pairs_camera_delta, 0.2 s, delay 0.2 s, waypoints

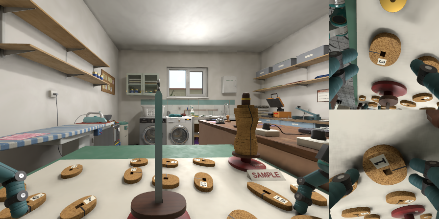R 282 204 211, -45 89 5, -29 -10 -95, 66, tips 0 -42 146, 12 41 147, -12 41 147. L -237 161 153, 46 89 1, -20 9 98, 69, tips 0 44 145, 12 -42 146, -12 -42 147. Base. Head -1 0. Camera 233, 0 -100 0

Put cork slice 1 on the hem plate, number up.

R: position x=+0 y=+1 z=-1 rotation rx=-0.1 ry=-0.9 rz=-0.3 grip=-32 thumb thumb_x=+0 thumb_y=+16 thumb_z=-2 index index_x=+0 index_y=-14 index_z=-1 middle middle_x=+0 middle_y=-15 middle_z=-1 | L: position x=+1 y=+0 z=+0 grip=+1 thumb thumb_x=+0 thumb_y=+0 thumb_z=+0 index index_x=+0 index_y=+1 index_z=+0 middle middle_x=+0 middle_y=+0 middle_z=+0 | base forward=-1 left=+0 turn_left=+0.0 | head pan=+0.0 tilt=-0.1
